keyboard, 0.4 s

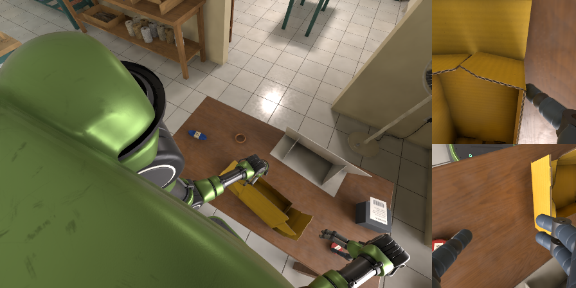R 490 891 4, -42 86 30, -58 -51 63, 76, tips 0 -47 145, 12 46 147, -12 46 147. L 222 968 314, 0 99 -16, 74 11 67, 107, tips 0 31 146, 12 -94 134, -12 -93 134. Base. Camera 1810, 0 88 48, 100 0 0

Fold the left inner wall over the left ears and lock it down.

R> d2 f58 s2 L> x15
